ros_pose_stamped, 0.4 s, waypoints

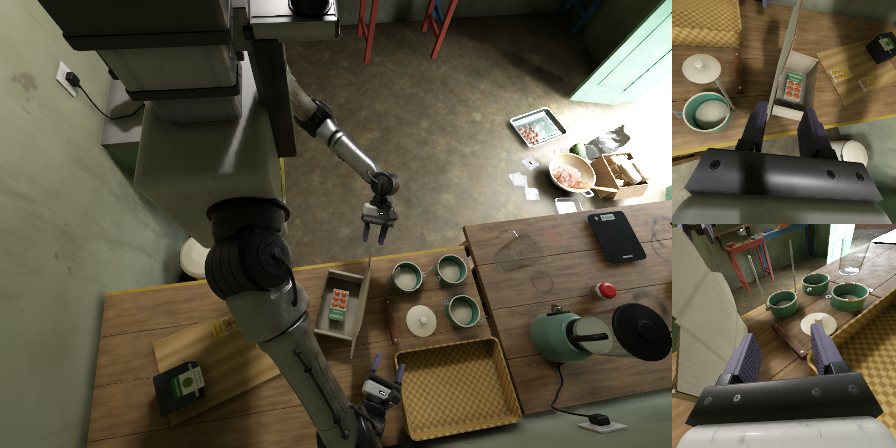R 335 -423 174, 50 85 -18, 86 -51 0, 61. L 328 -60 264, -26 -79 -56, -96 25 9, 40. Base. Camera 140 -373 1192, 8 37 -93, 99 -11 4
right_pose: {position: {x: 0.3350, y: -0.4231, z: 0.1740}, orientation: {x: -0.667, y: -0.380, z: -0.557, w: 0.317}}
right_gripper: {position: 0.0613}
left_pose: {position: {x: 0.3281, y: -0.0597, z: 0.2636}, orientation: {x: 0.559, y: -0.684, z: 0.254, w: 0.394}}
left_gripper: {position: 0.0398}
base: {forward: 0.0000, left: 0.0000, turn_left: 0.000}

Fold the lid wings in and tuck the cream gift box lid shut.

right_pose: {position: {x: 0.2910, y: -0.4276, z: 0.1627}, orientation: {x: -0.620, y: -0.448, z: -0.523, w: 0.376}}
left_pose: {position: {x: 0.3239, y: -0.0986, z: 0.2458}, orientation: {x: 0.520, y: -0.717, z: 0.269, w: 0.377}}
base: {forward: 0.0000, left: 0.0004, turn_left: 0.000}
